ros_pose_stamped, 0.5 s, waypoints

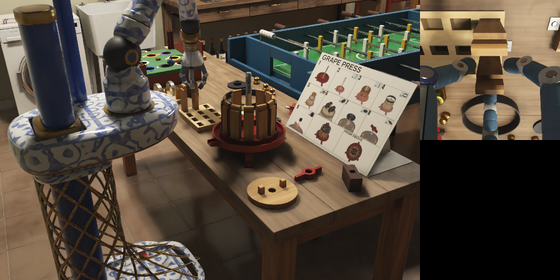R 401 235 118, -1 0 -100, 55 84 0, 40, tips 0 -28 146, 24 14 146, -24 14 147. Base. Camera -315 -1265 707, 41 79 -45, 88 -48 -4
pose: {position: {x: 0.4007, y: 0.2350, z: 0.1183}, orientation: {x: -0.284, y: -0.959, z: 0.002, w: 0.002}}
gripper: {position: 0.0397}
thumb: {thumb_x: 0.0000, thumb_y: -0.0279, thumb_z: 0.1464}
index: {index_x: 0.0235, index_y: 0.0138, index_z: 0.1461}
middle: {middle_x: -0.0244, middle_y: 0.0145, middle_z: 0.1467}
base: {forward: 0.0000, left: 0.0000, turn_left: 0.000}

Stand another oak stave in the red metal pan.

pose: {position: {x: 0.4007, y: 0.2350, z: 0.1184}, orientation: {x: -0.287, y: -0.958, z: 0.001, w: -0.002}}
gripper: {position: 0.0281}
thumb: {thumb_x: 0.0000, thumb_y: -0.0178, thumb_z: 0.1474}
index: {index_x: 0.0190, index_y: 0.0108, index_z: 0.1479}
middle: {middle_x: -0.0198, middle_y: 0.0115, middle_z: 0.1485}
base: {forward: 0.0001, left: -0.0002, turn_left: 0.000}
